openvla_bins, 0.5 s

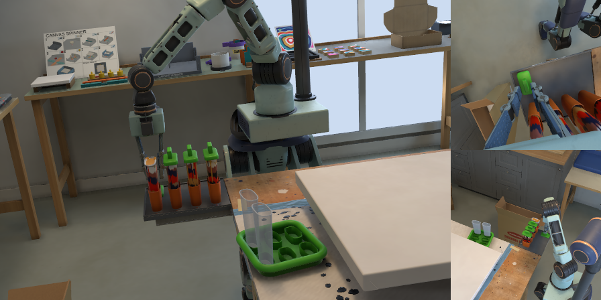R -208 63 1588, 9 94 33, 99 -12 7, 26. Base. Camera 632, -10 -94 -33

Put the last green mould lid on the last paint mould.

130 151 136 128 130 129 49 128 128 128
